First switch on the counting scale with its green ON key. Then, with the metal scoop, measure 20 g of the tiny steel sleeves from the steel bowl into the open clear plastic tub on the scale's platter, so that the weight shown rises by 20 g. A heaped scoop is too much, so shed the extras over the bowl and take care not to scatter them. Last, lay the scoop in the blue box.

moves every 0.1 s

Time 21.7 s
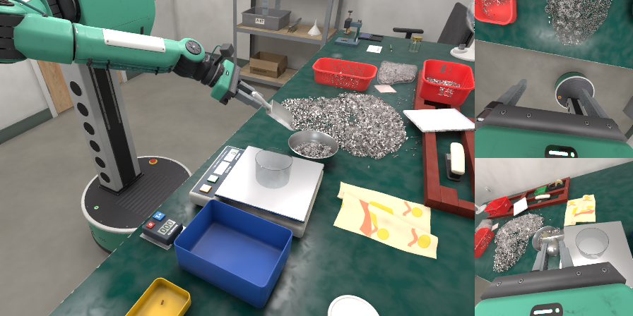C538 R515601438583556500486521403022e390542399 L534578584500600501452500412110e495544665

R472497463504503504500e469488493
R473502463505504505500e474485496
R477503467509506506500
R482506472512508506500
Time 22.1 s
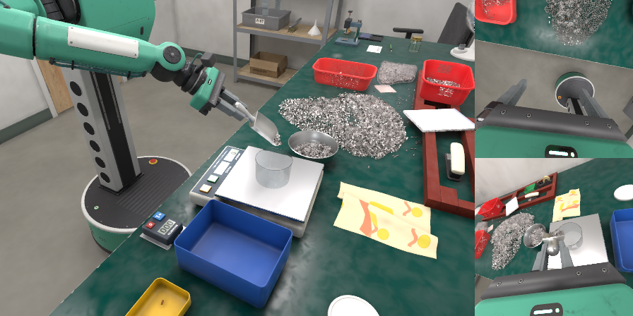C538 R505602423579561500478528407022e377537396 L534578584500600501452500412110e495545665

R489505480513510506500
R494505488514511505500
R498505494514512504500
R500505497514512503500e507501501
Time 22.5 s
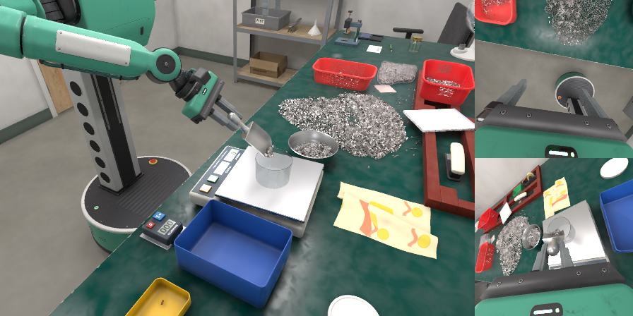C538 R502605417574568501461544419022e375536396 L534578584500600501452500412110e495544665

R502504499514511502500
R503503500514511502500
R502505501514511502500
R501504500513510501500
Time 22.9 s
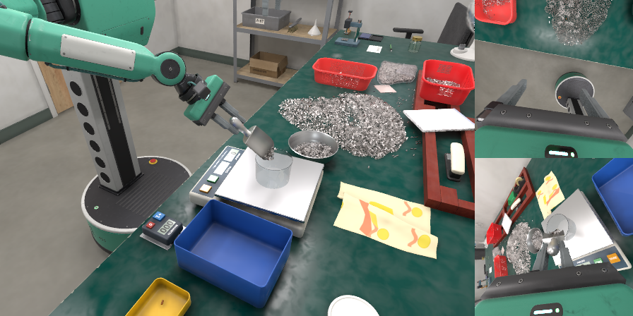C538 R503607416571570503447557437022e378537396 L534578584500600501452500412110e495544665

R500504499510508500500
R499501500507505500500
hold
R499499501501501500500
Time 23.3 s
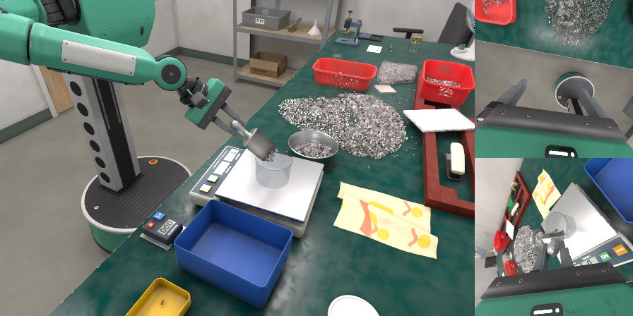C538 R504608416571570505442563448021e378539396 L534578584500600501452500412110e495544665

hold
hold
hold
R498499502499503499500
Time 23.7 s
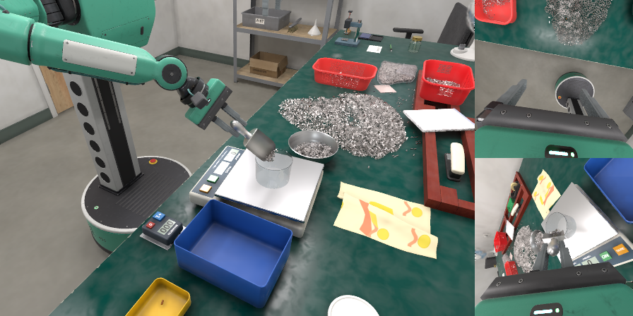C538 R504608416571570505441562448021e378539396 L534578584500600501452500412110e495544665

R498498504497507498500e504498501
R499497508495512497500e507502501
R501496511493517497500e515510502
R503497514493521497500e523512504
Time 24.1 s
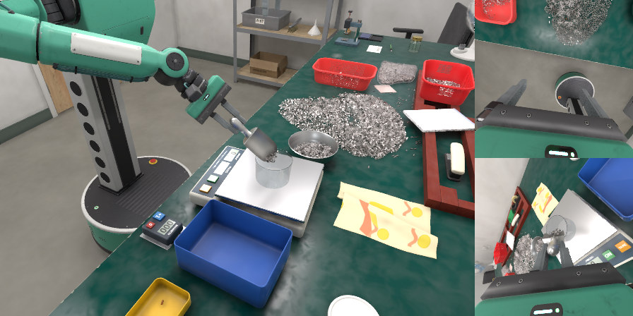C538 R504608419572568488435561454022e380540396 L534578584500600501452501412110e495544665

R505497515495523497500e533509508
R507498516497524498500
R508500517498525499500
R508501516499524500500
